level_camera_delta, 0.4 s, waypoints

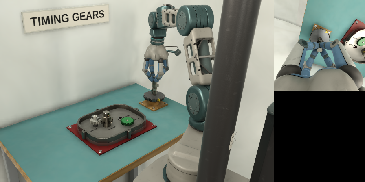R 96 478 1172, 0 100 0, -93 0 -36, 11, tips 0 -15 156, 15 0 157, 0 15 157, -18 0 158. Base. Camera 616, 1 42 91, 100 -3 0

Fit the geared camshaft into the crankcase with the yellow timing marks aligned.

R492452488500499500489t500527481i457500464m500457464r547500462 B500500500
